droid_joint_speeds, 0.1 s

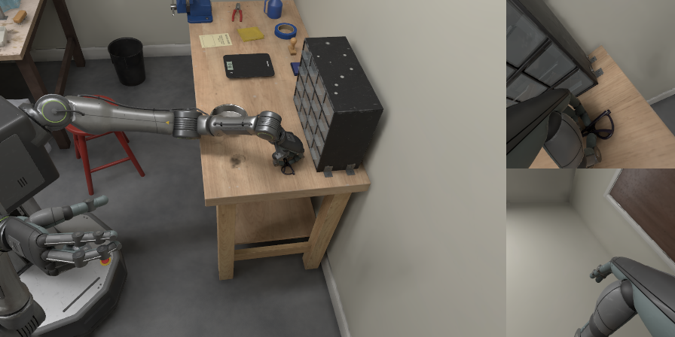R joints 76 3 112 9 -81 82, 693 38 501, 50 86 -8, 81 -43 40, 114, tips 18 -13 147, 28 124 148, 8 125 149, -12 47 79, -26 46 71. L joints 45 55 65 21 -98 38, 694 724 0, -13 -4 -99, -55 -83 11, 7, tips 21 -37 127, 21 -72 129, 8 -52 82, -11 -48 73, -25 -47 66. Torso joints 503. Camera 1079 -108 1094, -33 53 -78, 81 59 6

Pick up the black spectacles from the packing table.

[0.00, 0.00, 0.00, 0.00, 0.00, 0.00, 0.00, 0.000, 0.000, 0.000, 0.000, 0.000, 0.000, 0.000, 0.000, 0.000, 0.000, 0.000, 0.000, 0.000, 0.000, 0.000, 0.08, 0.05, 0.00, 0.01, -0.08, -0.04, 0.96, 0.000, 0.000, 0.000, 0.000, 0.000, 0.000, 0.000, -0.006, -0.015, 0.000, 0.000, 0.000, -0.005, -0.010, -0.017, 0.000]
